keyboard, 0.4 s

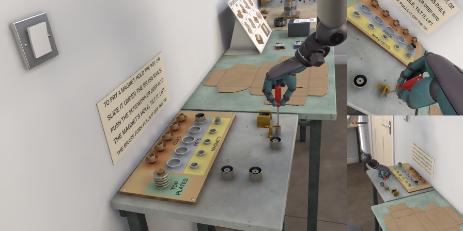R 238 451 909, -6 99 8, -93 -9 36, 6, tips 16 36 123, 23 56 124, 5 59 125, -10 41 58, -22 40 52. Base. Camera 554, -7 44 89, 99 15 0

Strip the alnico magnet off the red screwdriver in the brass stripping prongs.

> d1 r7 s1 x6 thumb 0 9 -5 index -1 -2 -1 middle 0 -6 -4 little 0 1 -1
